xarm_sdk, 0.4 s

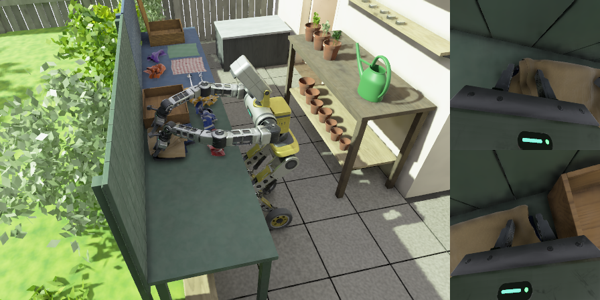R 705 -177 854, 53 -12 -84, -7 -99 9, 45. L 705 55 855, 53 -13 -84, -7 -99 11, 45. Base. Camera 575 1535 2112, -14 -73 -66, -98 22 -3
right.set_servo_cartesian([704.6, -176.6, 853.6, 173.6, -32.7, -0.8])
right.set_gripper_position(350)
left.set_servo_cartesian([704.7, 54.5, 855.1, 172.5, -32.2, -0.1])
left.set_gripper_position(347)
base.move(0.0, 0.0, 0.0)

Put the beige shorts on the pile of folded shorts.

right.set_servo_cartesian([700.3, -176.0, 881.1, 173.5, -32.6, -0.7])
left.set_servo_cartesian([701.2, 55.5, 882.6, 172.5, -32.1, -0.2])
